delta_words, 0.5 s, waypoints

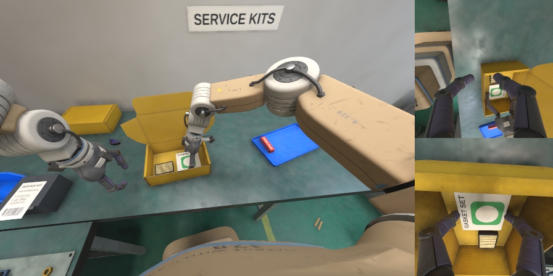R -83 510 329, -25 97 -7, 23 -1 -97, 84, tips 0 -53 146, 0 47 147. L -254 387 197, 9 98 20, -25 -17 95, 36, tips 0 26 146, 0 -26 146. Base. Head -14 48. Camera 1332, 0 75 67, 100 0 0

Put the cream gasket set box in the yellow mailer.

R down 3 tipaway 0 open 10t500494500i500506500 L right 0 open 1t500500500i500500500 B500500500 E501500
